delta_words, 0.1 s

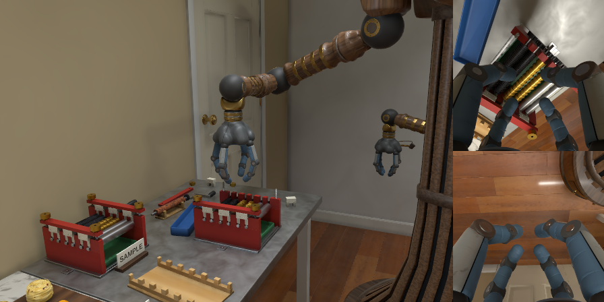R 801 584 1881, 1 100 0, -96 1 -27, 31, tips 0 -25 178, 26 0 179, 0 26 178, -26 0 179. L 15 366 1194, 0 100 0, 51 0 86, 60, tips 0 40 179, 40 0 179, 0 -40 179, -39 0 179. Base. Camera 1309, -1 23 97, 100 3 0

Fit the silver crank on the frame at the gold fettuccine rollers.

R right 0t500500500i500500500m500500500r500500500 L left 17 down 3 away 54 ccw 17 close 1t500500500i499500500m500501500r501500500 B500500500
